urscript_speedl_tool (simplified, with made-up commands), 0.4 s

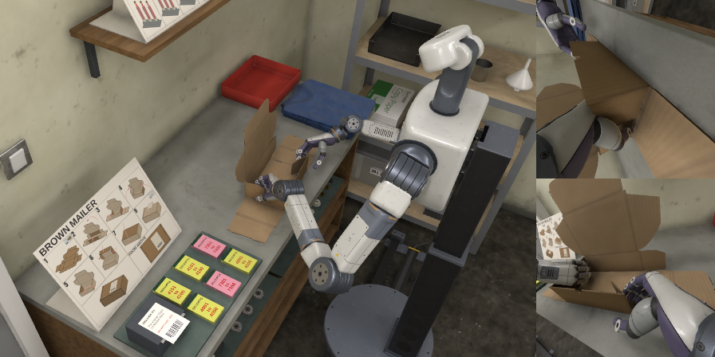R 216 1301 1437, -30 61 -73, -92 1 39, 43, tips 15 18 124, 22 76 126, 4 76 125, -12 77 121, -27 79 109. L 33 1326 1280, -74 65 16, -38 -20 -91, 0, tips 17 -42 122, 20 -55 124, 4 -52 123, -12 -51 121, -28 -53 109. Base. Camera 1346, 4 69 72, 100 -5 0

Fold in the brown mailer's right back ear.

right: speedl(in_tool([-0.099, 0.061, -0.146, -0.01, -0.02, -0.01]), a=5)
right: rq_move(141)
right: set_thumb([0.000, 0.000, 0.000])
right: set_index([0.000, 0.003, 0.000])
right: set_middle([0.000, 0.000, 0.000])
right: set_ring([0.000, 0.000, 0.000])
right: set_little([0.000, 0.000, 0.000])
left: speedl(in_tool([0.000, 0.000, 0.000, 0.00, 0.00, 0.00]), a=5)
left: rq_move(255)
left: set_thumb([0.000, 0.000, 0.000])
left: set_index([0.000, 0.000, 0.000])
left: set_middle([0.000, 0.000, 0.000])
left: set_ring([0.000, 0.000, 0.000])
left: set_little([0.000, 0.000, 0.000])
set_base([0.000, 0.000, 0.000])
